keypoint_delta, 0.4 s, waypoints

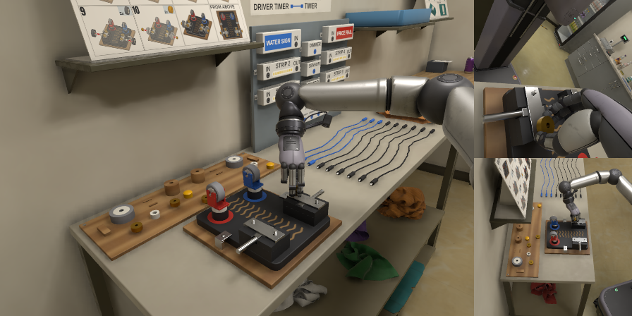R 112 347 613, 0 100 2, -14 2 -99, 19, tips 12 24 104, 20 55 106, 5 55 105, -8 34 51. Base. Camera 426, -2 40 92, 100 5 0

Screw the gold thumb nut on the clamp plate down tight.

R500500501516501467484499526t502512497i499493498m500492498r500500497 B500500500
